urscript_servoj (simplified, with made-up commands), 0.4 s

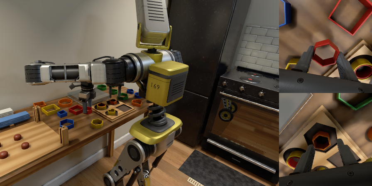R joints 62 31 -76 109 -108 95 -79, 368 -79 67, -8 5 -100, -45 -89 -1, 49. L joints 81 46 -103 123 74 -77 109, 340 152 54, 1 0 -100, 50 -87 1, 49. Torso joints 417. Base. Camera -483 687 588, 59 -71 -39, -74 -67 10
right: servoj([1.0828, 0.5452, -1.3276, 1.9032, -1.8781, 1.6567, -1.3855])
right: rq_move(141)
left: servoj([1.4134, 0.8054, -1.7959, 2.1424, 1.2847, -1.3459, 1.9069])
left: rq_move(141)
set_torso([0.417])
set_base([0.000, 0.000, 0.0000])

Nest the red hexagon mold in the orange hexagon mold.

right: servoj([1.0904, 0.8009, -1.3011, 2.0329, -1.8393, 1.6424, -1.6309])
left: servoj([1.4412, 0.5709, -1.7132, 2.0497, 1.3702, -1.4315, 2.0422])
left: rq_move(152)
set_base([0.000, 0.000, -0.0001])
